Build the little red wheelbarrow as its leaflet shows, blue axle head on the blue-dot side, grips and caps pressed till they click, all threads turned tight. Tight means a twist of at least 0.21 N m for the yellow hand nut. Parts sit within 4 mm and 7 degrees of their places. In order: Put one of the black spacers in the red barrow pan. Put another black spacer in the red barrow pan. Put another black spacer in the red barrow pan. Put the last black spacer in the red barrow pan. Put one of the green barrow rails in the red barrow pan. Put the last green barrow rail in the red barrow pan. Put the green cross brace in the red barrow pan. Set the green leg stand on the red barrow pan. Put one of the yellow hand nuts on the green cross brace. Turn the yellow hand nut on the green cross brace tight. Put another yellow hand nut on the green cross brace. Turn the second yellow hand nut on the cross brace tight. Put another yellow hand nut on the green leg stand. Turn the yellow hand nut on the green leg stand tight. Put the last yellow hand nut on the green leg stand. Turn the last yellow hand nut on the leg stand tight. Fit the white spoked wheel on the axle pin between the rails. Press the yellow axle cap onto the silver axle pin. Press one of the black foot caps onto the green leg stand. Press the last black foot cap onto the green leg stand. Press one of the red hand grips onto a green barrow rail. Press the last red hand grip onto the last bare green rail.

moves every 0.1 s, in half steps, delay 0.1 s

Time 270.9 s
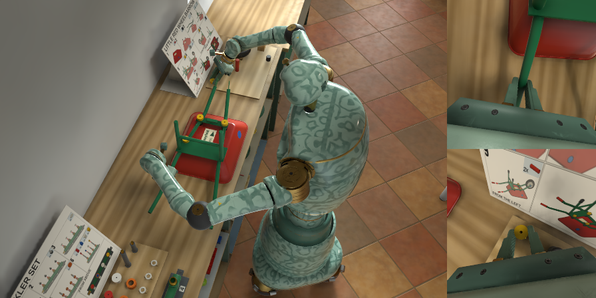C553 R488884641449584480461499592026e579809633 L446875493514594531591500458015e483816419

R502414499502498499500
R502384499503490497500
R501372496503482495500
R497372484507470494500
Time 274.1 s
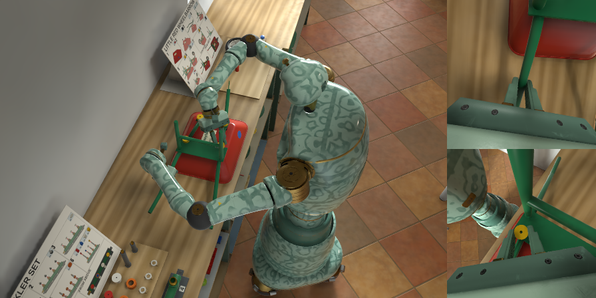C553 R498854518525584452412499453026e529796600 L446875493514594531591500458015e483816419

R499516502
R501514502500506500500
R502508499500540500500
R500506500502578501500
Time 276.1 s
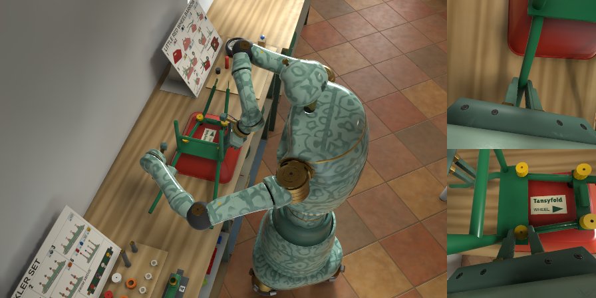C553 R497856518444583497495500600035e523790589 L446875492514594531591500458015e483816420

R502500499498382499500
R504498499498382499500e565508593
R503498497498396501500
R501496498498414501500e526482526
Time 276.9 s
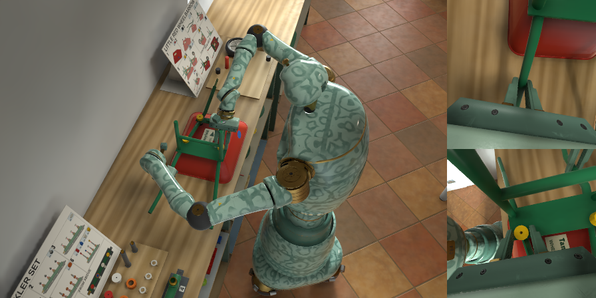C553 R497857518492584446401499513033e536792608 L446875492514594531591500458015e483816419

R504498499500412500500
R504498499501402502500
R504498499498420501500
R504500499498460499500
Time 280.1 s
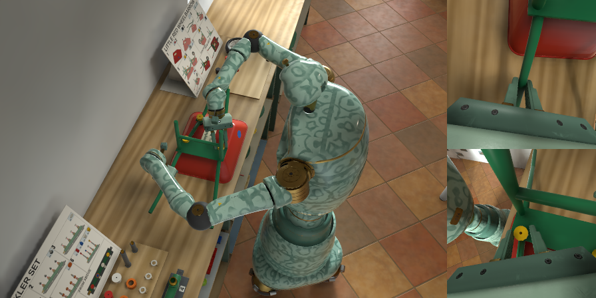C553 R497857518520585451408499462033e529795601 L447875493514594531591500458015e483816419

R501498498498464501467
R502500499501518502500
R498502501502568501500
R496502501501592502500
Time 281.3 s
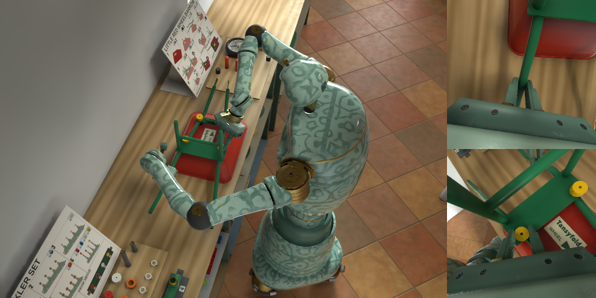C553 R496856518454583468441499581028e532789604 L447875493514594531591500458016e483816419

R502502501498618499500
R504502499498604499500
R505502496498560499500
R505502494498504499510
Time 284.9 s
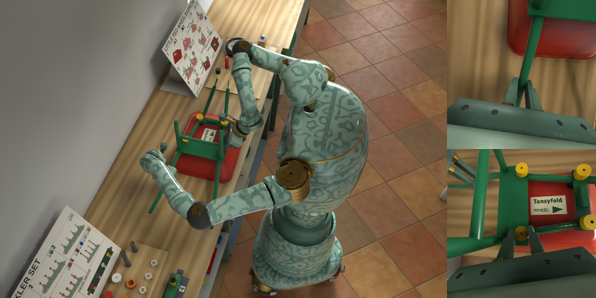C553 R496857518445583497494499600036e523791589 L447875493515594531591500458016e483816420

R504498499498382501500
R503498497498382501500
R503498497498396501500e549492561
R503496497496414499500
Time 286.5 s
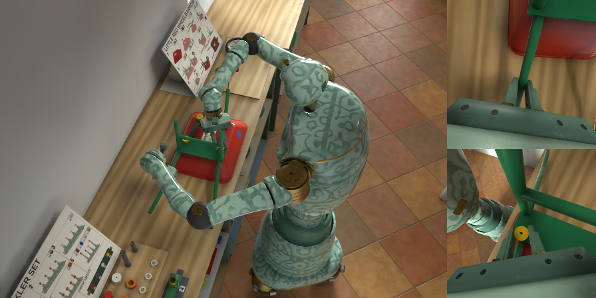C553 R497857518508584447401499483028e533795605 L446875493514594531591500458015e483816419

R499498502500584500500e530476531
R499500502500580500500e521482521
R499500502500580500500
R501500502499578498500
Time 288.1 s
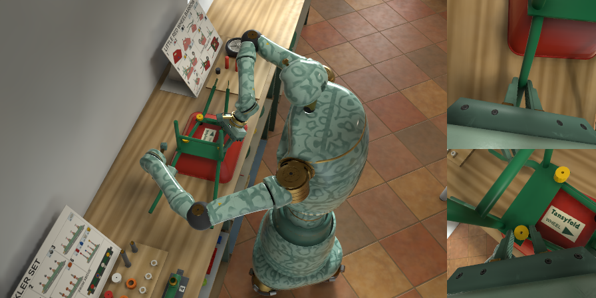C553 R497857518459584464433499574033e534791606 L447875493514594531591500458016e483816419

R503496497496416501500
R501498498498422499500e508486506
R499496498498424501500
R501496498498424501500
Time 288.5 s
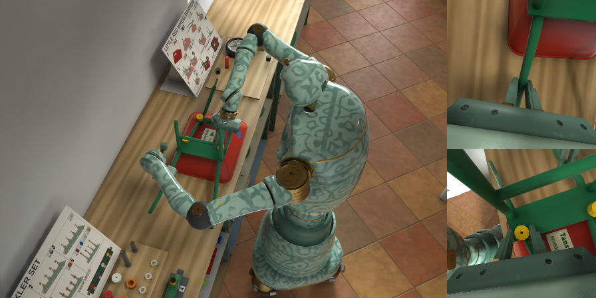C553 R497857518486584448403499524033e536789609 L447875493514594531591500458015e483816419

R502498499500422500500
R502500499500412500500
R504500499500402500500
R504498499498424501500
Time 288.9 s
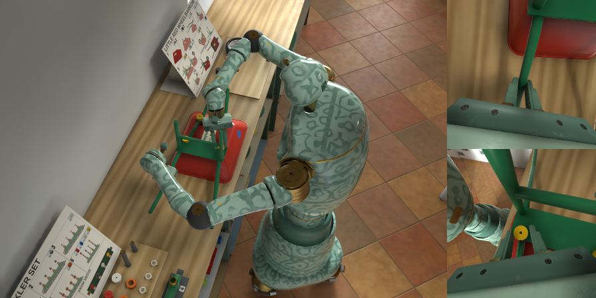C553 R497857519520585451408499462033e530794601 L447875493514594531591500458015e483816419

R502498499498464501467
R502500499500516500500
R500500500502566501500
R498500501501590502500
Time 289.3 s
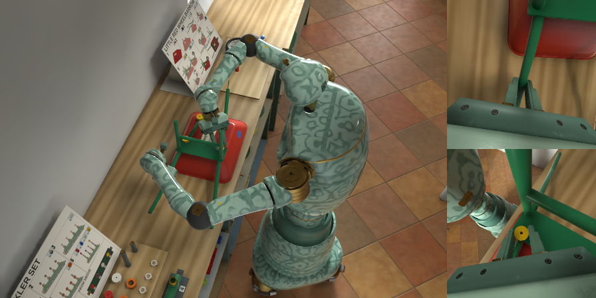C553 R497857518517584449405499467028e530795603 L446875493514594531591500458015e483816419

R498500501500592500500
R498500501500584500500e527476528
R499500502500580500500e517484516
R501500502500578500500
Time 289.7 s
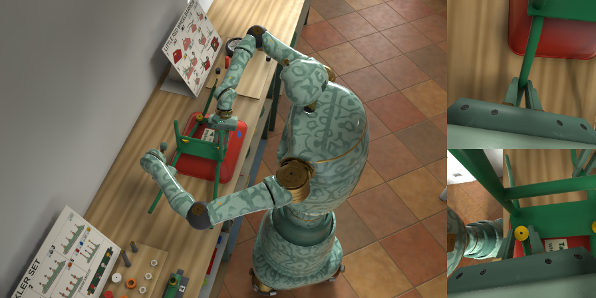C553 R497857518482584448405498530028e536791609 L446875493514594531591500458015e483816419

R501500502500576500500
R501500502499580498500
R501502502499598498500
R501500502499610498500
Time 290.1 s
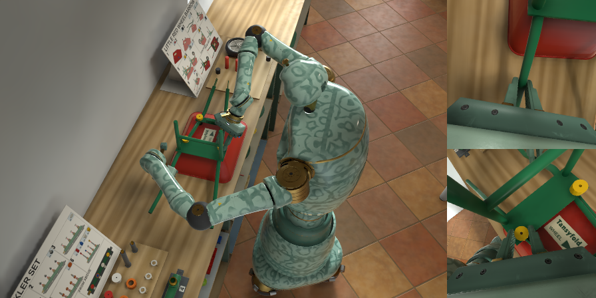C553 R496856519455583468441499581028e532790604 L446875493514594531591500458016e483816419

R502500499498618499500
R504500499498604501500
R503500497498560501500
R503500497498506501510
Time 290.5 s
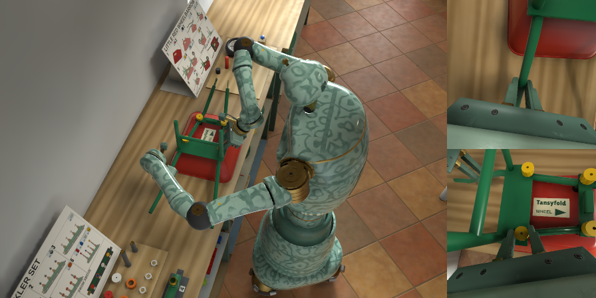C553 R496856519444583504506500600028e522789586 L447875493514594531591500458016e483816420

R503500497499444498505
R503500497499400498500e554512605
R503500497498382501500
R505498496498384501500
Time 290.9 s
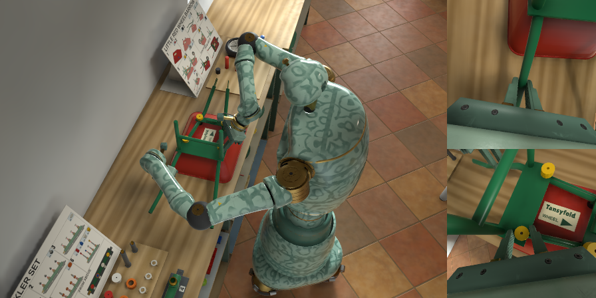C553 R497857518452584473449499586033e531791602 L447875493514594531591500458016e483816419

R503498497498402499500
R501498498498418499500e523474522
R501496498496424501500
R501496498498426501500
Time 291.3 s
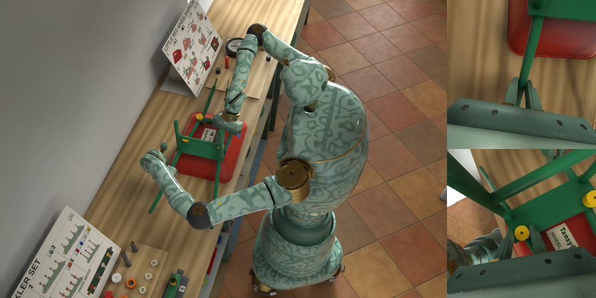C553 R497857518479584450407499537033e536788608 L447875493514594531591500458016e483816419

R502498499498426501500
R502498499498422501500
R504498499500412500500e468542470
R504498499500400500500e456540448
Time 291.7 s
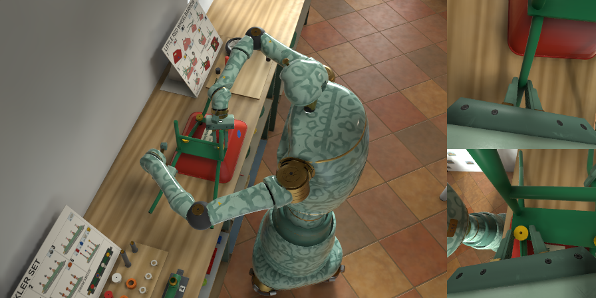C553 R497857519509584447402499480033e532794605 L447875493514594531591500458016e483816419

R504498499498420501500
R504498499498462501467
R502502499502518499500
R498502501502568501500
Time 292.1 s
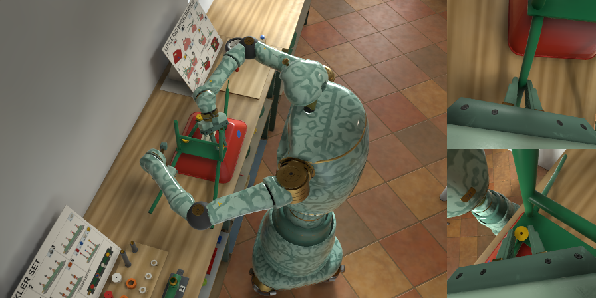C553 R498857518525584452411500454028e529797600 L446875493514594531591500458016e483816420

R498502501501592502500
R498502501500592500500
R498502501500586500500
R501502502500582500500e518486518
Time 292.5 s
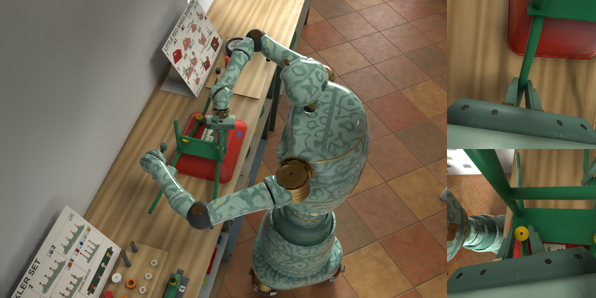C553 R497857518489584447401498517028e536795609 L446875493514594531591500458015e483816419

R501502502500582500500
R501502502499582498500
R501502502499588498500
R502502501499602498500
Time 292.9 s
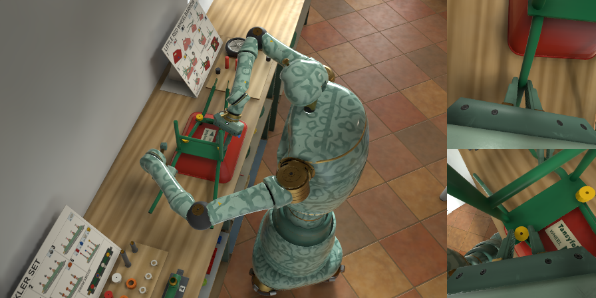C553 R496856518460583462430499571028e535794608 L446875493514594531591500458016e483816419

R502502501499616498500
R502502499498618499500
R503500497498592501500e450476400
R503500497498546501500
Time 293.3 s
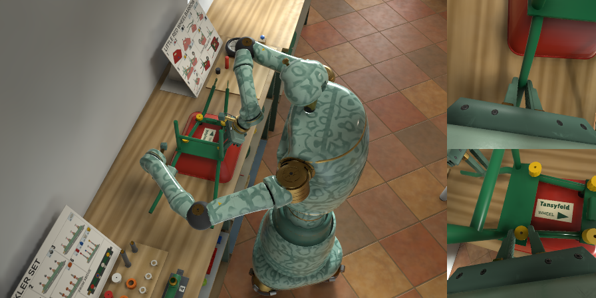C553 R497856519444583501502500600027e522791588 L447875493515594531591500458016e483816420

hold
R501500498
hold
R501500498500474500510
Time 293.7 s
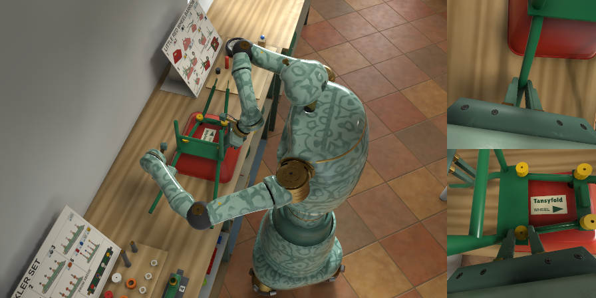C553 R497856519444583504507500600027e522791586 L446875493514594531591500458016e483816419

R501502496500426500506
R501502498499392498500e560516612
R504498499498380499500
R503496497498388501500e558496577
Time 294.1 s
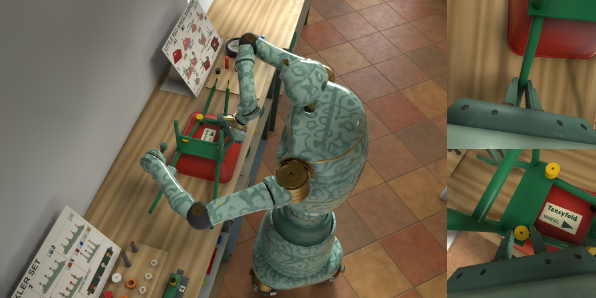C553 R497857519455584470443499582033e532793604 L446875493514594531591500458016e483816419

R503496497496406501500
R501496498496418501500e520480517
R499496498498422501500
R499496498498424501500
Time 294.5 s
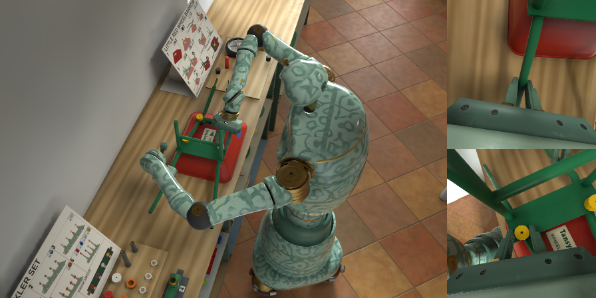C553 R497857518481584449405498532033e537790609 L446875493514594531591500458016e483816419

R504498499498422501500
R504498499498418501500
R504500499500408500500
R504500499500406500500
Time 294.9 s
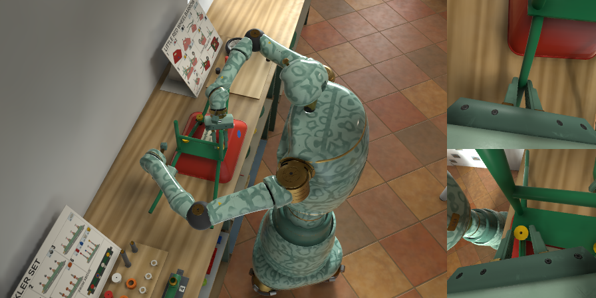C553 R497857519514584448404499472033e531795604 L446875493514594531591500458016e483816419

R502498499498438501500
R502498499500484500467
R501500502502538501500
R500500500502580501500
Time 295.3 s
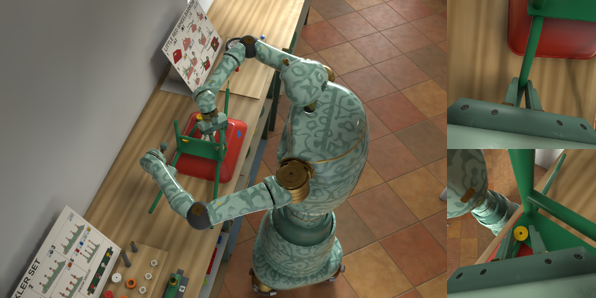C553 R498857518522585451409499458027e529795601 L446875493514594531591500458015e483816420

R498500501500594500500
R498500501498588501500
R498500501500582500500e524484526
R499500502500578500500
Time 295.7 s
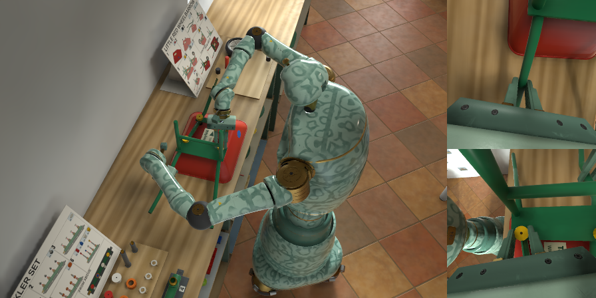C553 R497857518487584447402498522026e536792609 L446875493514594531591500458015e483816420

R501500502500578500500
R501502502500578500500
R501502502499590498500
R501502502499606498500
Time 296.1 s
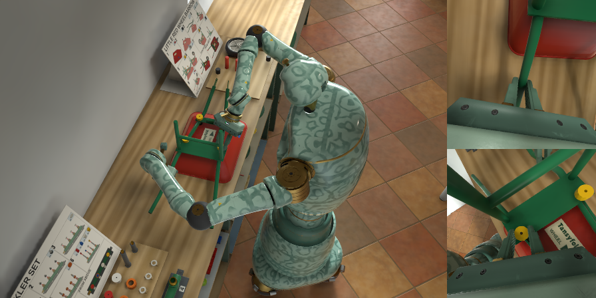C553 R496857519458583463433499574026e534791607 L446875493514594531591500458016e483816419

R501500502499616498500
R502500499498618499500
R503500497498584499500
R505500494498534501510
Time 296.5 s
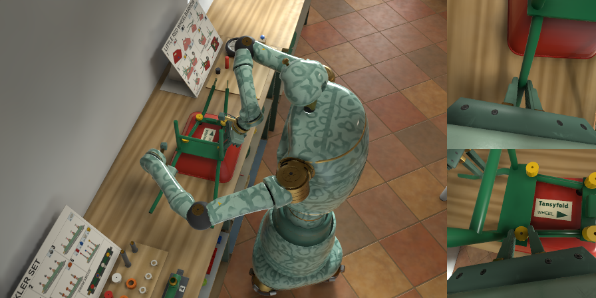C553 R496857519444583502504500600026e522790587 L447875493515594531591500458016e483816420

R503500497498472499507
R503500497499418498500
R502500499500388500500e563514615
R505500496498380501500
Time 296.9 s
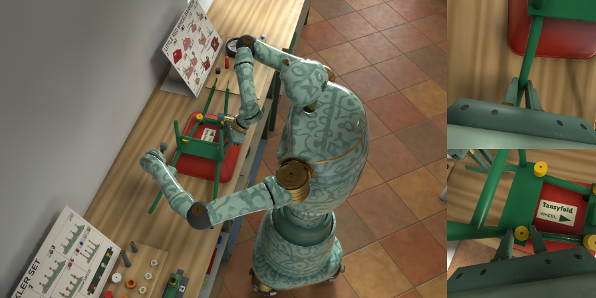C553 R497857519449584478459499591033e529792600 L447875493514594531591500458016e483816419

R505498496498392499500
R503496497498410499500e533484534
R501496498496420501500e515478510
R501498498496424501500
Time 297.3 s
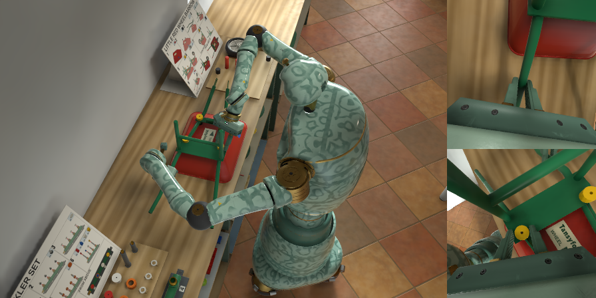C553 R497857518475584452410499544033e536789609 L447875493514594531591500458016e483816419

R500498500498422501500
R501496498498422501500
R504498499500418500500
R504500499500408500500
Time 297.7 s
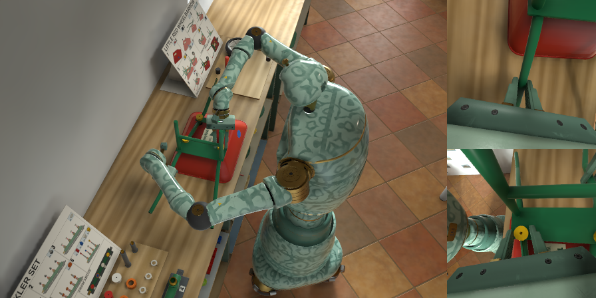C553 R497857519506584447401499487033e533794606 L447875493514594531591500458016e483816419

R502498499498408501500
R502498499498442501500
R502500499500490500467
R502502499502544501500
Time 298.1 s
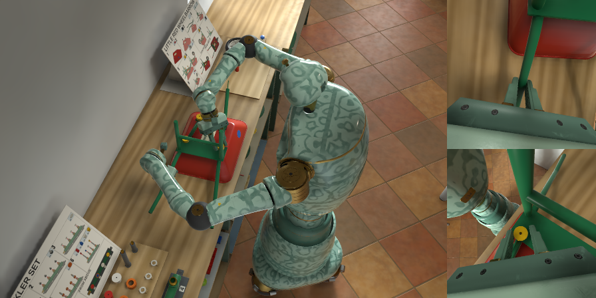C553 R498857518527584453414500449028e528795599 L446875493514594531591500458016e483816419

R498500501501582502500
R498500501500592500500
R498500501500586500500
R499500502500580500500e523480520
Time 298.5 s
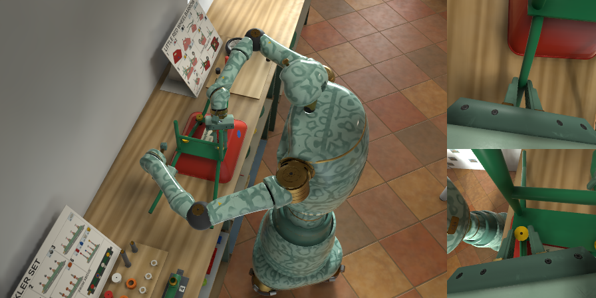C553 R497857518494584446400498508027e535792608 L446875493514594531591500458016e483816419

R501500502500578500500
R501500502499578498500
R502500501499578498500e488504487
R502500501499586498500
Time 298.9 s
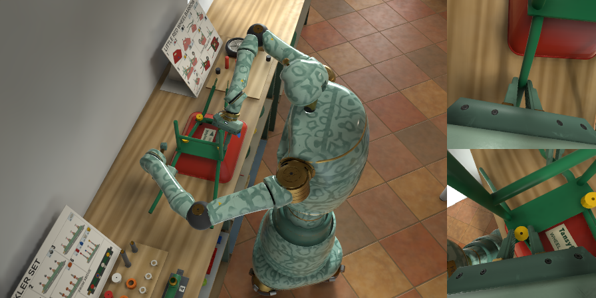C553 R497857519465584458421498562027e536790608 L446875493514594531591500458016e483816419

R501500502498600499500
R500500500498612499500
R501500498498616499500e435488386
R503500497498588501500
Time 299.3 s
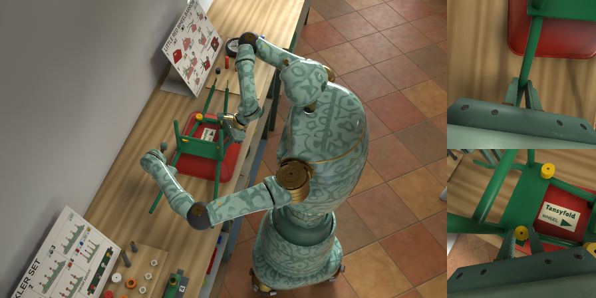C553 R496857519445583494489499599026e524790591 L447875493514594531591500458016e483816419

R505500494498540501510
R503500497498480501507
R501500498498422499500
R502500499498390499500e563514615
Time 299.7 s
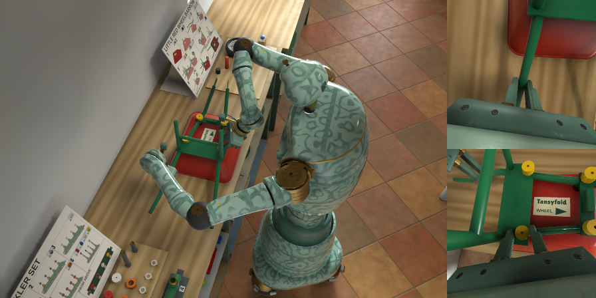C553 R496857519446583490481499598033e525791594 L446875493515594531591500458016e483816420

R504498499498382501500
R505496496498390501500
R503496495498408501500
R501498498496420501500e516480512
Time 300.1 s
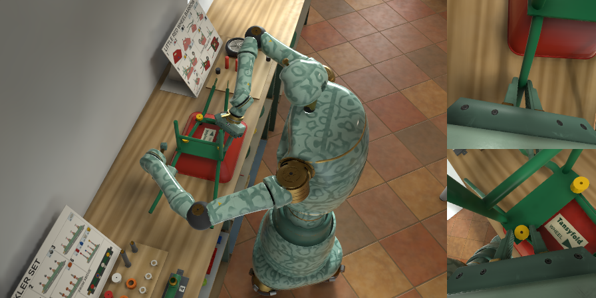C553 R497857519468584456418499557033e536790608 L446875493514594531591500458016e483816419

R501496498496424501500
R499496498498424501500
R502498499498424501500
R504498499500418500500
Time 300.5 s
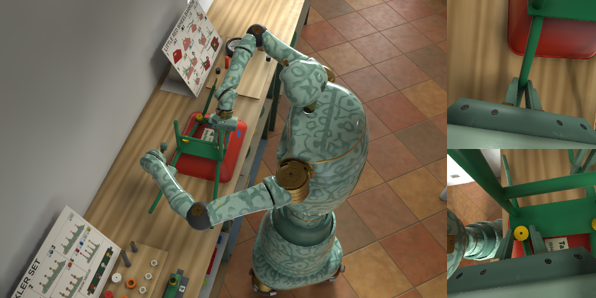C553 R497857519496584446400498505033e535792608 L446875493514594531591500458016e483816419

R504498499500406500500
R504498499500404500500
R504498499498438501500
R502498499498488501467
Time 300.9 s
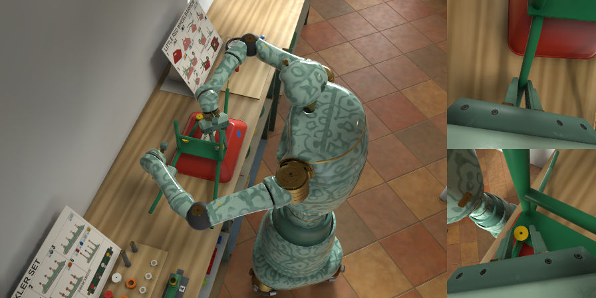C553 R498857518527584454415499448033e527795599 L446875493514594531591500458016e483816419

R500500500500544500500
R498502501502582501500
R498500501501592502500
R498500501500586500500
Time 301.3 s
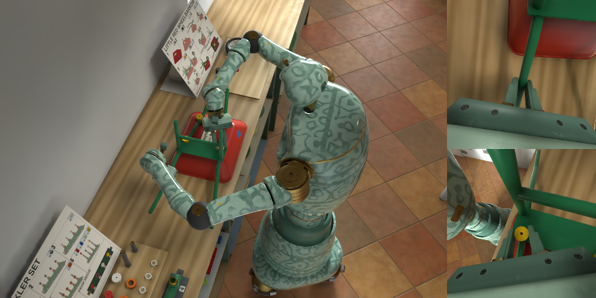C553 R497857518502584446400498493028e534793607 L446875493514594531591500458016e483816419

R501500502499580498500e522476518
R501500502500580500500
R501502502502578499500e499490496
R502502501499576498500
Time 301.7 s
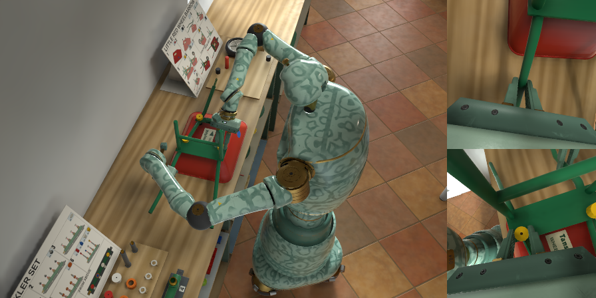C553 R497857518471584453413498549027e536789609 L446875493514594531591500458016e483816419

R502502501499586498500
R502502501499602498500
R502500501498612499500e440494411
R504500499498614499500
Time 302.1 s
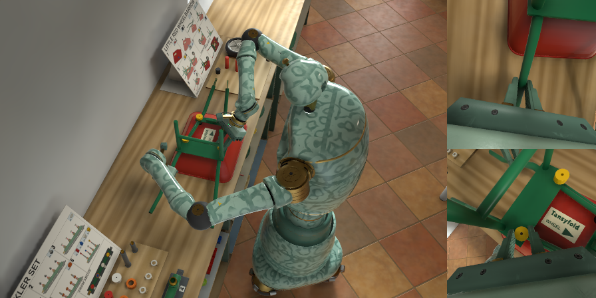C553 R496857519447583483468499595027e528789597 L447875493515594531591500458016e483816419

R505500496496588499500
R505500494496540499500
R503500497498510501500
hold
